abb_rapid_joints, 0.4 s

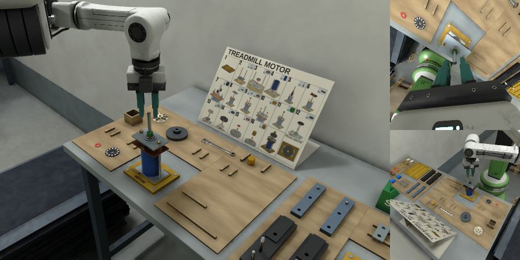R joints -65 79 96 132 -78 -93 67, 618 -1 225, 0 0 -100, 71 -70 0, 26. Torso joints 520. Base. Camera 112 -620 686, 63 56 -55, 68 -73 3
MoveAbsJ [-65.1,78.8,96.0,132.3,-77.6,-93.0,67.4], vmax, fine, tool0;
g_MoveTo 25.8;
Set_torso [519.7];
Set_base [0.0,0.0,0.0];

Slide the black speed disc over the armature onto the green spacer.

MoveAbsJ [-76.0,80.8,96.3,132.7,-78.9,-91.5,77.8], vmax, fine, tool0;
g_MoveTo 59.8;
Set_torso [518.8];
Set_base [0.1,0.1,0.0];
